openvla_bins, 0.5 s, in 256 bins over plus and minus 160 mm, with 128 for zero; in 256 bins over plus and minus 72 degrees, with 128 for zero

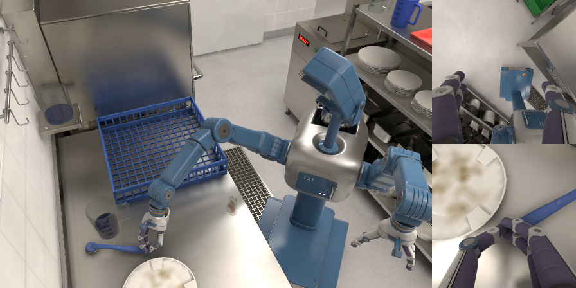R -249 388 1301, -24 94 25, -89 -32 33, 0, tips 0 -4 145, 12 4 146, -12 4 146. L 475 310 999, 0 72 70, -92 -28 29, 126, tips 0 75 145, 12 -74 147, -12 -74 147. Camera 1218, 0 -72 -70

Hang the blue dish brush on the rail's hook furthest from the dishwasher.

142 125 131 129 127 125 0 128 128 128 128 128 128 128 128 128 128 128 128 128 128 128 255 128 128 128 128 128 128 128 128 128
